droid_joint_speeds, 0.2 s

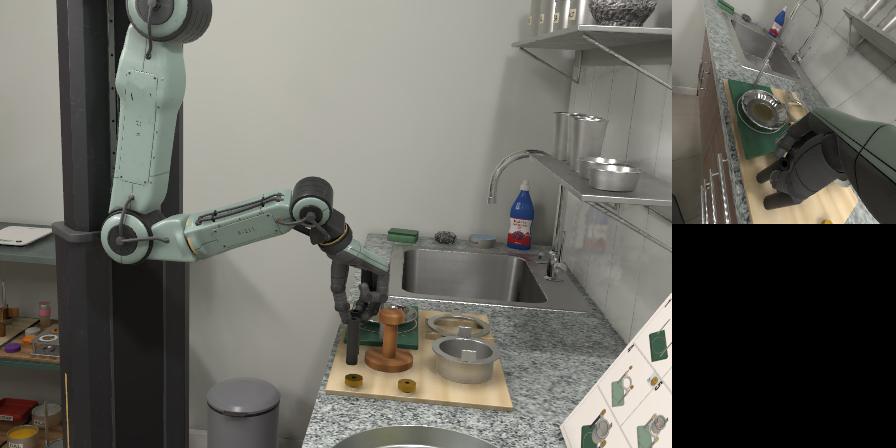R joints -39 -15 127 27 -85 -44, 273 289 1005, 0 1 -100, 6 100 1, 18, tips 20 37 148, 31 74 150, 8 73 150, -14 48 80. Torso joints 833. Base. Camera 1224 -584 1466, -74 63 -22, 64 77 5

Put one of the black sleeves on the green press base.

[0.00, 0.00, 0.00, 0.00, 0.00, 0.00, 0.87, 0.000, 0.007, -0.001, 0.000, 0.000, 0.000, 0.000, 0.000, 0.000, 0.000, 0.000, 0.000, 0.000, 0.000, 0.000, 0.00]
